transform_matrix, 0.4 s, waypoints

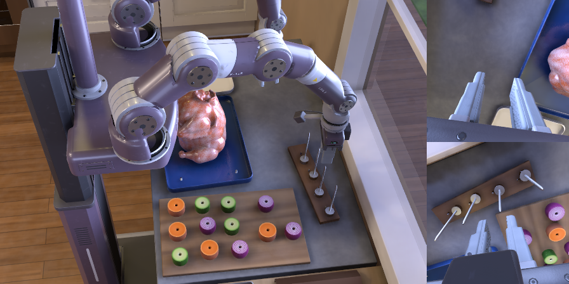R 544 -97 995, 0 1 -100, -15 -99 -1, 24. L 437 195 1013, 2 -3 -100, -98 -19 -1, 35. Base. Camera 120 -1040 2195, 8 65 -76, 99 -12 0
right matrix: 0.989 -0.148 0.002 0.544 -0.148 -0.989 0.008 -0.097 0.001 -0.008 -1.000 0.995; gripper: 0.024
left matrix: 0.187 -0.982 0.018 0.437 -0.982 -0.188 -0.028 0.195 0.031 -0.012 -0.999 1.013; gripper: 0.035
base: 0.000 0.000 0.000

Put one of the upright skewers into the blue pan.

right matrix: 0.987 -0.158 0.006 0.545 -0.158 -0.987 -0.001 -0.101 0.006 0.000 -1.000 0.976
left matrix: 0.187 -0.982 0.017 0.438 -0.982 -0.188 -0.027 0.195 0.030 -0.012 -0.999 1.013
